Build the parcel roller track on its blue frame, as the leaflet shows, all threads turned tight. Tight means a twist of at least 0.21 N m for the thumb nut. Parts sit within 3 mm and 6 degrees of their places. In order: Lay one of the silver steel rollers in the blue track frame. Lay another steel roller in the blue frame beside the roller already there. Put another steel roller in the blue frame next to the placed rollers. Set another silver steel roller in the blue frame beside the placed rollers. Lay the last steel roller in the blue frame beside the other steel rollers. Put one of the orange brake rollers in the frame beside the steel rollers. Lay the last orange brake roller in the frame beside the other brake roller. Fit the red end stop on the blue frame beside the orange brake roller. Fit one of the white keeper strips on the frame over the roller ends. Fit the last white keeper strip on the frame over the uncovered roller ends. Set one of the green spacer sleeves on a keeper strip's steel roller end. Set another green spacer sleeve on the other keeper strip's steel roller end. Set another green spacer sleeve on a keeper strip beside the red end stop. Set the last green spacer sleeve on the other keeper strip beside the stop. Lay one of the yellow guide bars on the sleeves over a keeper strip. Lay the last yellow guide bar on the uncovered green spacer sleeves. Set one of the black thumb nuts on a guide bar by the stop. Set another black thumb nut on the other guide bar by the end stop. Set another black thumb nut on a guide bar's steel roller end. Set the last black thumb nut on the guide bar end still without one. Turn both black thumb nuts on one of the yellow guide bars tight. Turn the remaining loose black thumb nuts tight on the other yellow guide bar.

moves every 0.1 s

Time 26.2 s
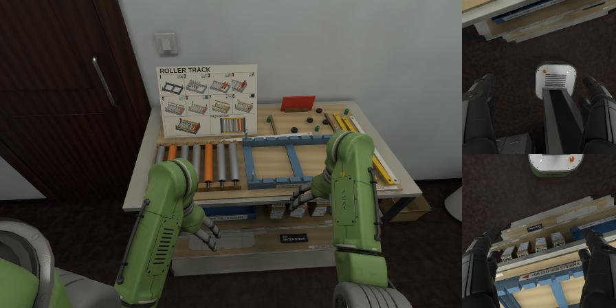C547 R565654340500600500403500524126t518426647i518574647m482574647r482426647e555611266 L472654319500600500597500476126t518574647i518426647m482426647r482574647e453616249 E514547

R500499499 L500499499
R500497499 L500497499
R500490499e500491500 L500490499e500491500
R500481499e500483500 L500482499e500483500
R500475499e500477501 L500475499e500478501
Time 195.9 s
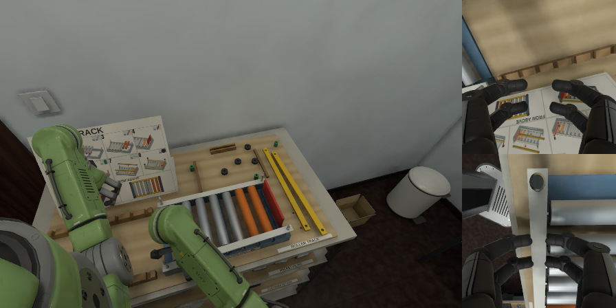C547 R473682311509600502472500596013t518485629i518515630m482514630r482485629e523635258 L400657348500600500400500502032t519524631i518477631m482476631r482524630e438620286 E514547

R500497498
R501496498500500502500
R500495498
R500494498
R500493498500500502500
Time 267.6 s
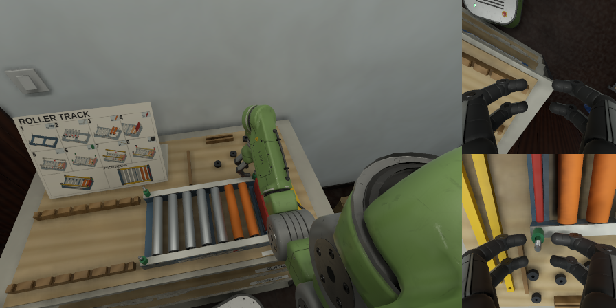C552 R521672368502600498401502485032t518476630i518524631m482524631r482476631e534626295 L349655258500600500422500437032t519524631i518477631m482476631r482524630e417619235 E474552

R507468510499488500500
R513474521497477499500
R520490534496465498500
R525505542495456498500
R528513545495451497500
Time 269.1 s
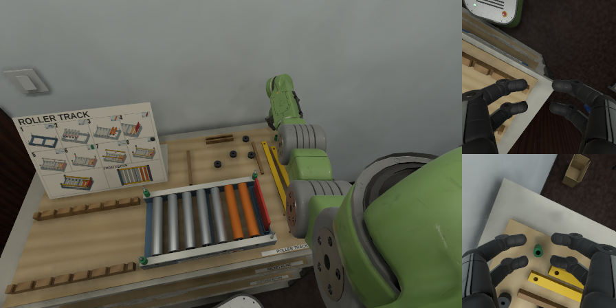C552 R554678423521597515561499421032t518476630i518524631m482524631r482476631e540602338 L349655257500600500422500437032t519524631i518477631m482476631r482524630e417619234 E474552

R502501502502496500500
hold
hold
hold
hold
R499508499
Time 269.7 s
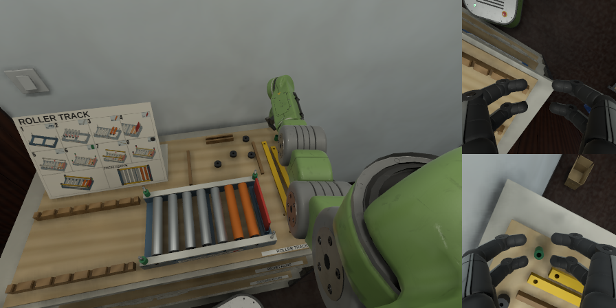C552 R555679423520597516562500422032t518476630i518524631m482524631r482476631e541602337 L349655258500600500422500437032t519524631i518477631m482476631r482524630e417619234 E474552

R498516498
R498518498
R499513499
R500507498
R501502498
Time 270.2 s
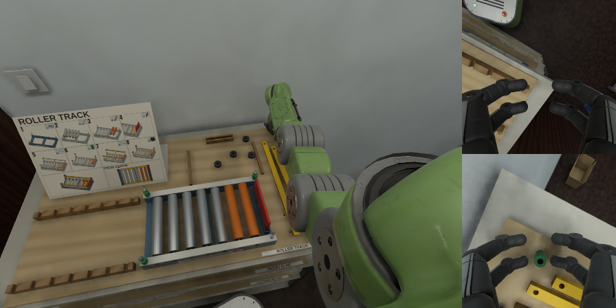C552 R554686423520597516562500422032t518476630i518524631m482524631r482476631e540604339 L349655258500600500422500437032t519524631i518477631m482476631r482524630e417619234 E474552

hold
hold
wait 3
R500498498
hold
hold
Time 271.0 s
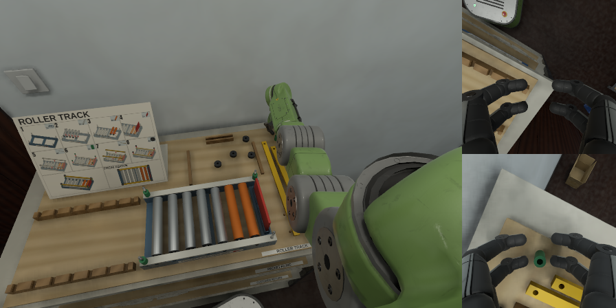C552 R554686423520597516562500422032t518476630i518524631m482524631r482476631e540604339 L349655258500600500422500437032t519524631i518477631m482476631r482524630e417619234 E474552

hold
R500500498t500505500i500495500m500495500r500505500
hold
R500500499i500495500m500495500r500505500
R500500499t500502501i500495500m500495500r500505500
Rt500502500i500495500m500495500r500505500
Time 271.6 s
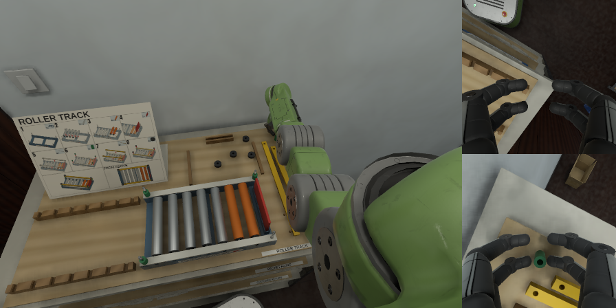C552 R554687423520597516562500422021t518481631i518519631m482518631r482481631e540604339 L349655258500600500422500437032t519524631i518477631m482476631r482524630e417619234 E474552

Rt500502500
Rt500503500i500497500
Rt500500499i500497498m500497498r500503498
Rt500504497i500490495m500490495r500510495
Rt500509494i500484490m500483490r500517490
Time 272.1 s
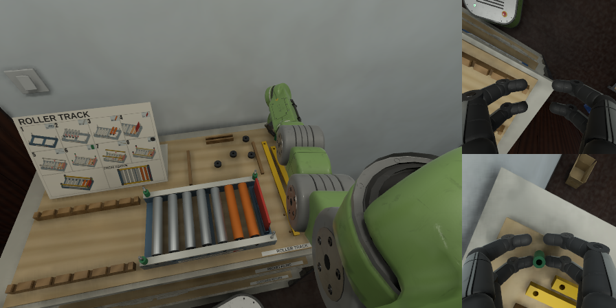C552 R554686423520597516562500422012t518484629i518512629m482515630r482485630e540604339 L349655258500600500422500437032t519524631i518477631m482476631r482524630e417619234 E474552

Ri500486491m500483490r500518490
Rt500499503i500508504m500500501r500500501
Ri500511507
Rt500496504
R501494498
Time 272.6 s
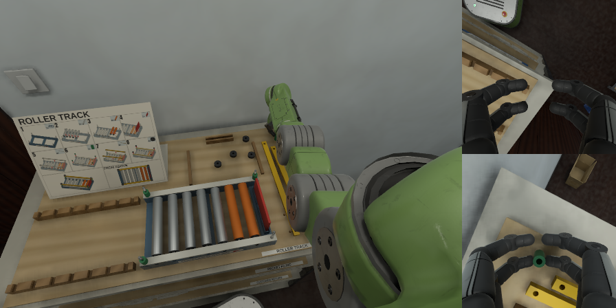C552 R554686423520597516562500422008t518487630i518511629m482515631r482485631e540604339 L349655258500600500422500437032t519524631i518477631m482476631r482524630e417619234 E474552

R501488498
R500486498r500502499
R500489498
R500494498
Rm500498499r500503499
